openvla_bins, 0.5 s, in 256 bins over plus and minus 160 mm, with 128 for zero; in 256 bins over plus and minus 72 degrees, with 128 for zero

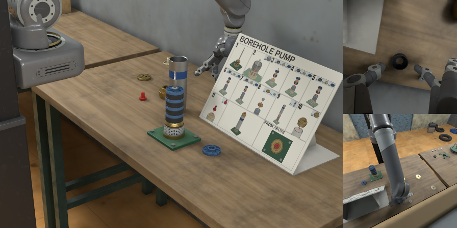R 203 -111 1953, -3 90 44, -75 -31 59, 76, tips 0 -51 176, 30 122 160, 0 48 178, -30 125 157. Base. Camera 806, 2 -90 -44

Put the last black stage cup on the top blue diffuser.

129 131 129 127 128 128 127 128 128 128 128 128 128 128 128 128 128 128 128 128 128 128
